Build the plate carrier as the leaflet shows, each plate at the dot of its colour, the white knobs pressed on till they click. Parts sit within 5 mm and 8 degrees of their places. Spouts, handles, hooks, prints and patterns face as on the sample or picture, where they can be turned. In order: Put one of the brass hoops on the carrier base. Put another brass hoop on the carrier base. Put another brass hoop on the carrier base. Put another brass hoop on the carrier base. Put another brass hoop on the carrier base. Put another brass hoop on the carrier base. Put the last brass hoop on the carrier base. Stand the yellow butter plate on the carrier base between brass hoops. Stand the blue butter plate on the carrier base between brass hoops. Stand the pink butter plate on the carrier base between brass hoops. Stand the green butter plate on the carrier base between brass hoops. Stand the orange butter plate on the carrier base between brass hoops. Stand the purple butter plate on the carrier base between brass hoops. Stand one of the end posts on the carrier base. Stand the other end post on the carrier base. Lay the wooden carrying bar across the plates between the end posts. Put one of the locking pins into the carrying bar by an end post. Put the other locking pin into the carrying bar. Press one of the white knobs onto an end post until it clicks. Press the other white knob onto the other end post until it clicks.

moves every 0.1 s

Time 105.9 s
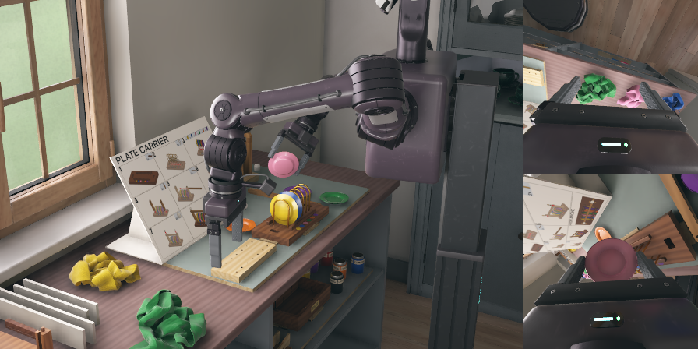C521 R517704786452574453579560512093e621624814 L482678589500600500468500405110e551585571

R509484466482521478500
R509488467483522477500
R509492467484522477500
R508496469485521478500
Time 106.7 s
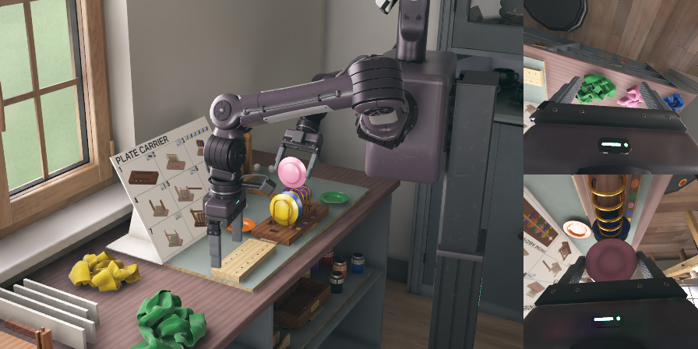C521 R522703762468577445587501450093e615625816 L482678589500600500468500405110e551585571

R502508497
hold
hold
R501499500500500500500
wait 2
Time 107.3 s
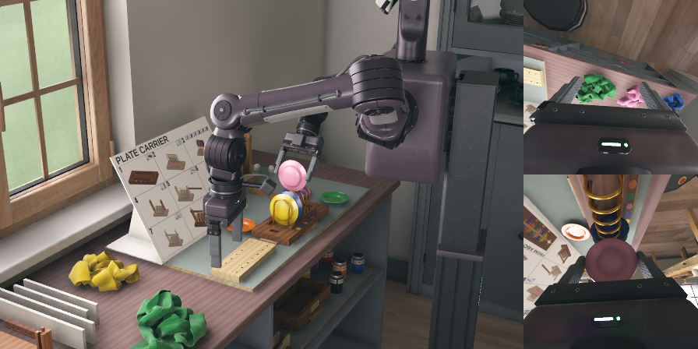C521 R522704762468577445586500449093e615625816 L482678589500600500468500405110e551585571

R501500500
R501501500
R501505501
R501509501
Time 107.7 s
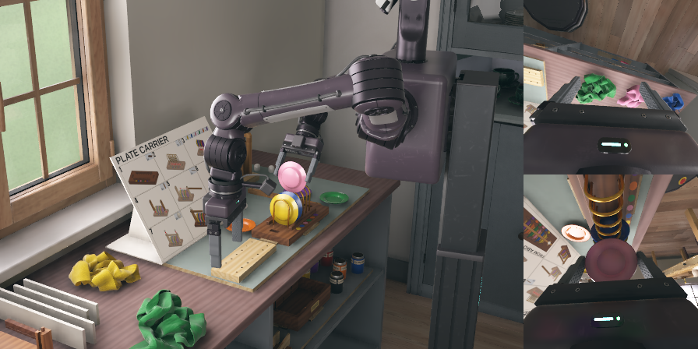C521 R522706762468577445586500450093e614626816 L482678589500600500468500405110e551585571

R502512501
R502515501
R501520500
R501526499
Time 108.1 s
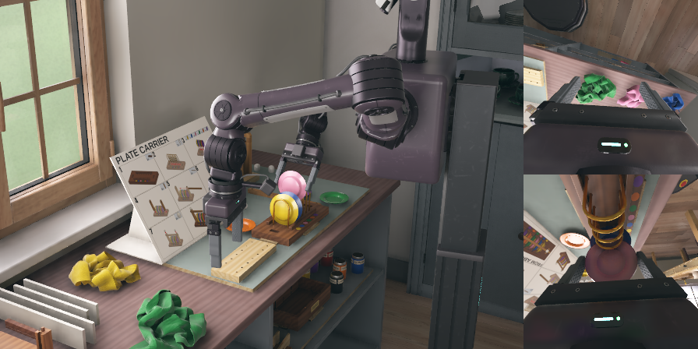C521 R522714762468577445586500450093e612627816 L482678589500600500468500405110e551585571

R500527499
R499526499499500501500
R500521498
R501515498498500501500
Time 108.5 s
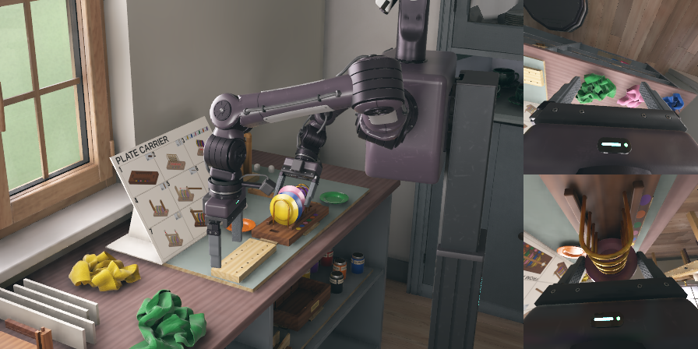C521 R522725761467576444586500450093e607631816 L482678589500600500468500405110e551585571

R500510499
R501507499499501501500
R501504499
R502503500500500500500
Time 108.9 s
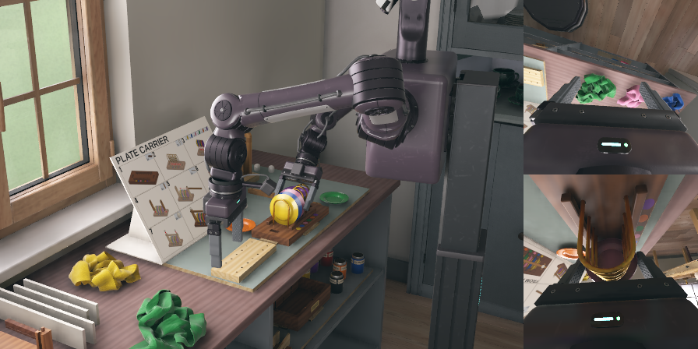C521 R521727761466574443586501449093e607633816 L482678589500600500468500405110e551585571

hold
hold
R502502500
R502502499501500499517
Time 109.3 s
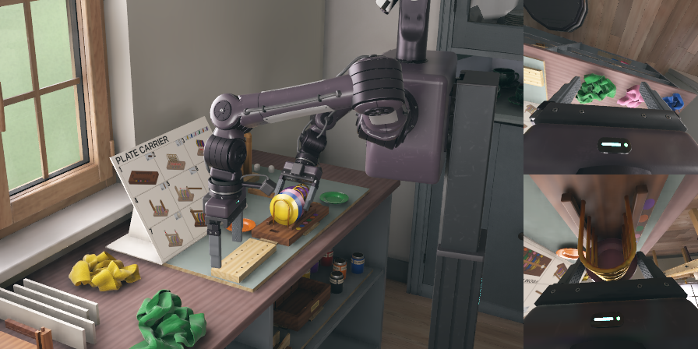C521 R521727761466574442586500449093e606633816 L482678589500600500468500405110e551585571

hold
R502501500500500500500
hold
R501500500
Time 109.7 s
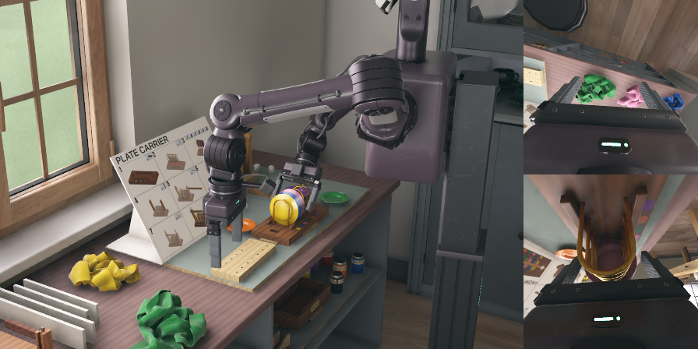C521 R522728761466575443586500449110e606633816 L482678589500600500468500405110e551585571

hold
R501498500
R503493503
R505488507500501499500
R508481510497504496500
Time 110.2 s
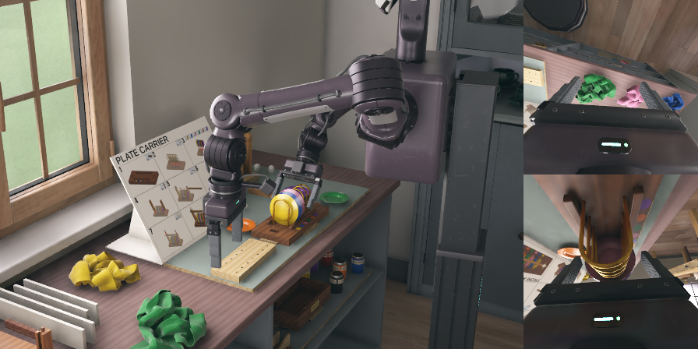C521 R523725762466575443586499449110e608631816 L482678589500600500468500405110e551585571

R510474513494509493500
R512469516491515488500
R514468517488520483500
R515472517486523480500
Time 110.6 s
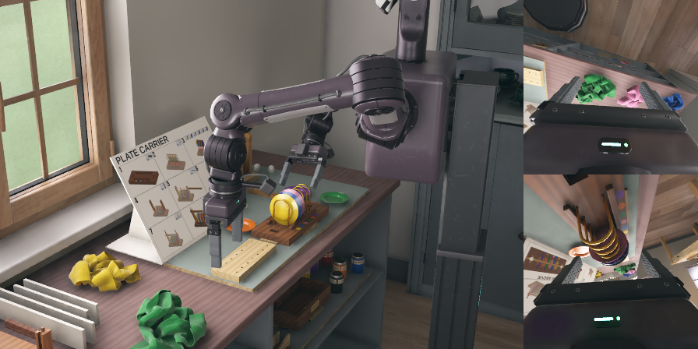C521 R527712769467573440571477433110e618626815 L482678589500600500468500405110e551585571

R515477518485524478500
R515487518484524477500
R516497518484524477500
R516506517485524477500
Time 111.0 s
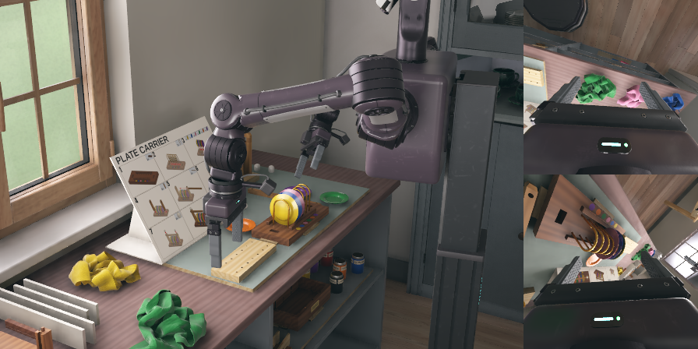C521 R534706777468569435529442424110e625622813 L482678589500600500468500405110e551585571

R516512517485523476500
R515515517485523476500
R515515518485523476500
R515515518485522475500
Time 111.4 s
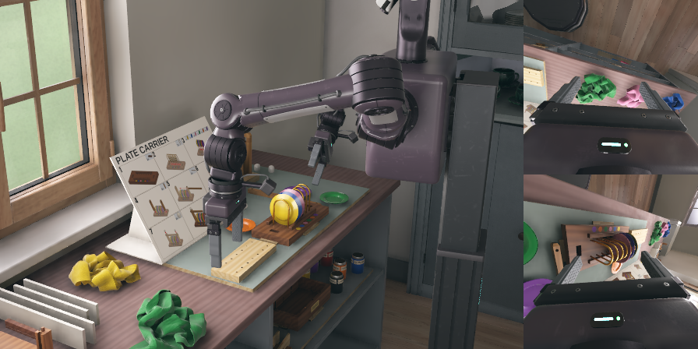C521 R541712785468565431478424439110e625623813 L482678589500600500468500405110e551585571

R516515517485521475500
R516515517486521474500
R515514518486521474500
R515514518486521474500
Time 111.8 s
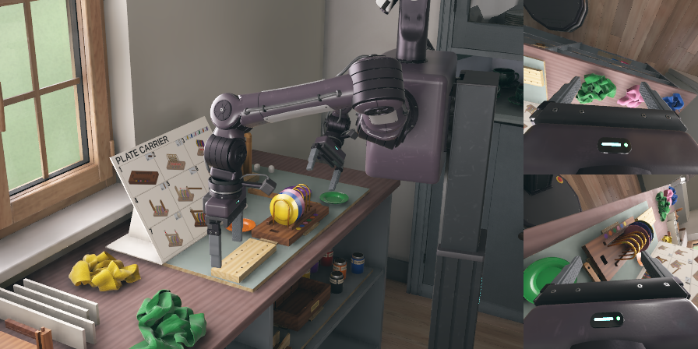C521 R547719793470561426433432471110e622625814 L482678589500600500468500405110e551585571

R516515517486521473500
R515515517486520473500
R515515517486519473500
R514517517487518473500e480511502
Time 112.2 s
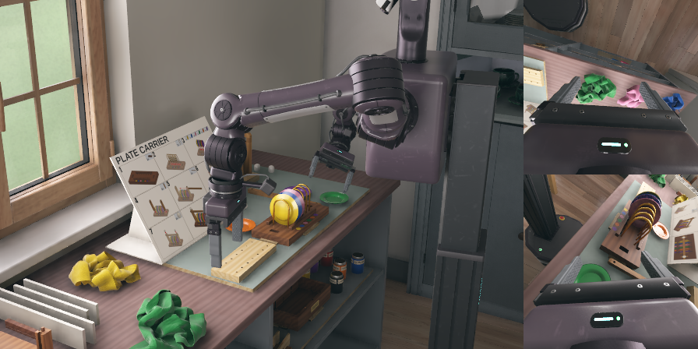C521 R554726801470556423407464509110e617629815 L482678589500600500468500405110e551585571

R514519515488517475500
R511518513491514480500
R509516508493510485500
R504509504496505492500e488514499
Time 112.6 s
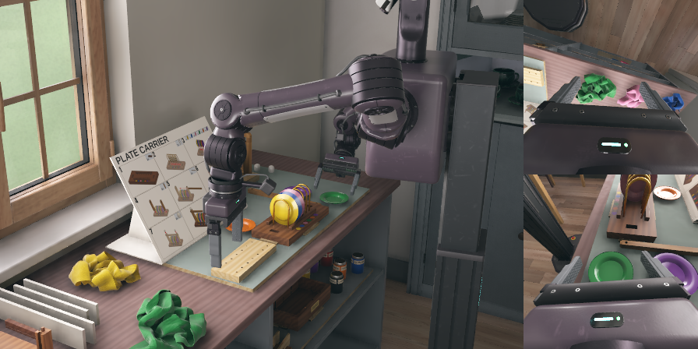C521 R559734806471553420406497533110e609635815 L482678590500600500468500405110e551585571

hold
hold
hold
hold
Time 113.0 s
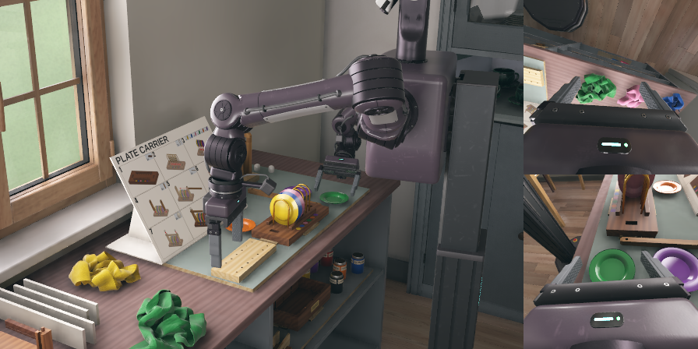C521 R559735807471553420406500534110e608637815 L482678590500600500468500405110e551585571

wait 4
R501502500
R502505501
R502509501e491512498
R501512501e489515497
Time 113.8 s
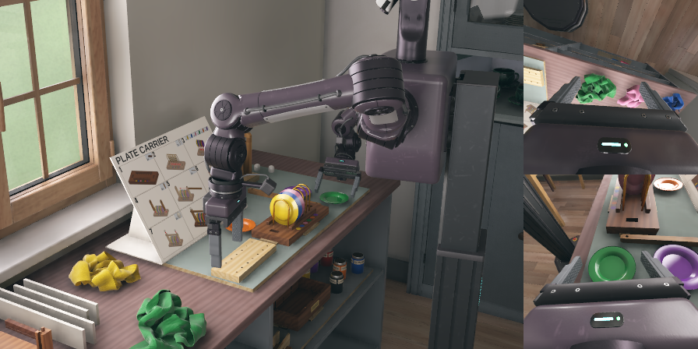C521 R559737807471553420406500534110e606639815 L482678589500600500468500405110e551585571

R500512500e490513497
R500509499e492510497
R501505499
hold
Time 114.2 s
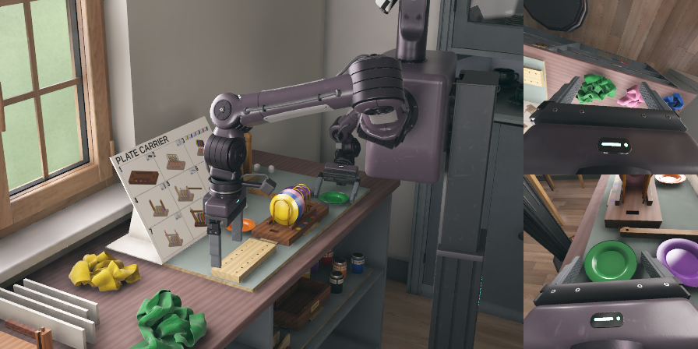C521 R559741807471553420406500534110e603643814 L482678590500600500468500405110e551585571

hold
R501500499500500500478
hold
hold
hold
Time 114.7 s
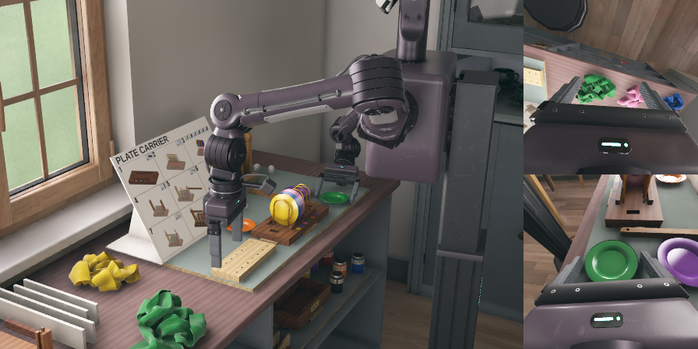C521 R559742807471552420406500534100e603644814 L482678589500600500468500405110e551585571

hold
hold
hold
R501499500501500500494
hold
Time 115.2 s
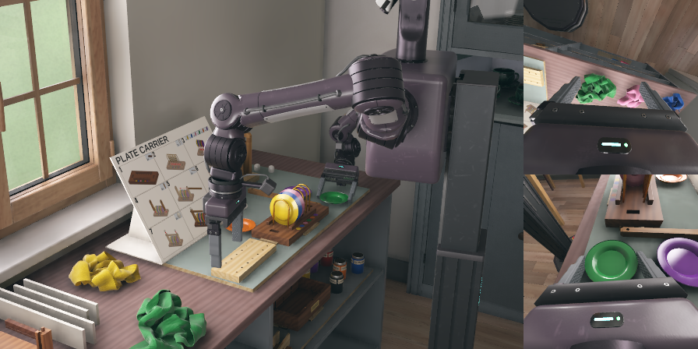C521 R559741807471553420406500534093e603643814 L482678589500600500468500405110e551585571

hold
hold
R500494499500500501500
R499489498501499502500
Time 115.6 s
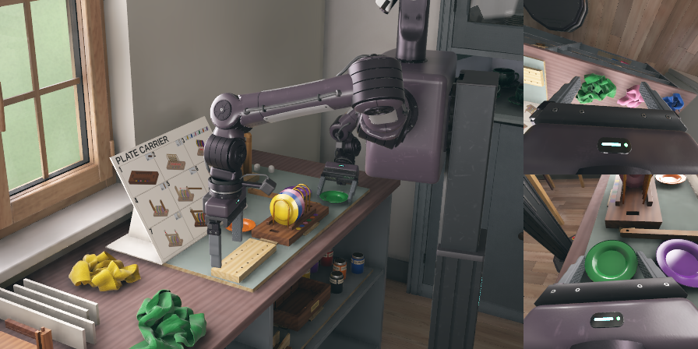C521 R559740807471553420406499534093e604643814 L482678590500600500468500405110e551585571

R497484495503496507500
R495479492506492512500
R492477488510487518500
R489477485513483524500
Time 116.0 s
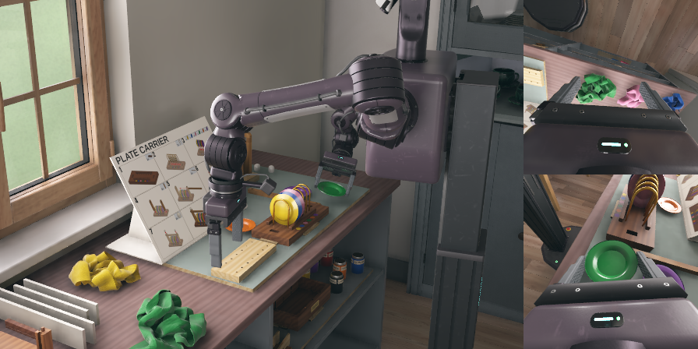C521 R556731803471556423405475517093e612635815 L482678590500600500468500405110e551585571

R487477483514481526500
R487477483514481526500
R487477482514480526500
R487477483514479526500
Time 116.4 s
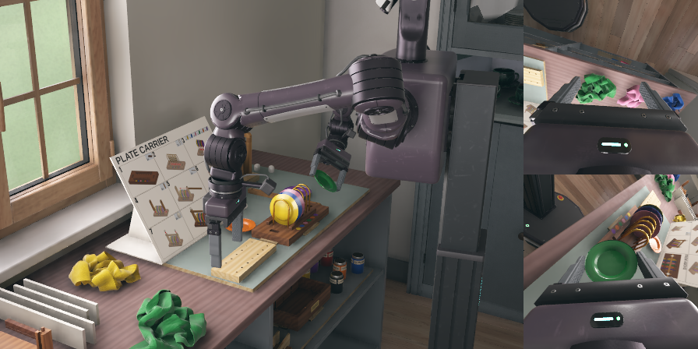C521 R550721796471562427423439479093e620626814 L482678589500600500468500405110e551585571

R487477483514479525500
R487477483514478525500
R487477483515478524500
R488478483515478523500
